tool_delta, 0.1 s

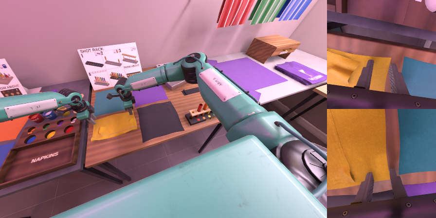R -223 579 459, -4 100 -3, -34 1 94, 30. L -438 577 383, 4 100 3, -34 -1 94, 30. Base. Camera 1419, 0 77 64, 100 0 0

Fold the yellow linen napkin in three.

R500500507 L501500508500500500500 B500500500
